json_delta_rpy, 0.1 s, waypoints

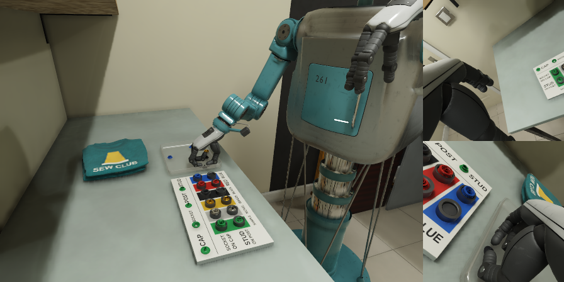R 473 -197 5, 3 -1 -100, 96 -28 3, 4, tips 18 33 107, 18 60 108, 6 43 74. L 398 222 350, 0 0 -100, -100 0 0, 96, tips 15 12 123, 21 -106 124, 4 -106 125. Base. Camera 866 431 429, -51 -76 -41, -83 56 0

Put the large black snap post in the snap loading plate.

{"right": {"position": {"x": 0.3, "y": -0.2, "z": 1.0}, "grip": 0.00, "thumb": {"thumb_x": 0.0, "thumb_y": 4.8, "thumb_z": 0.0}, "index": {"index_x": 0.0, "index_y": -4.8, "index_z": -0.1}, "middle": {"middle_x": 0.0, "middle_y": 0.1, "middle_z": 0.2}}, "left": {"position": {"x": 0.3, "y": 0.5, "z": -0.5}}, "base": {"forward": -0.2, "left": -0.1, "turn_left": 0.0}}
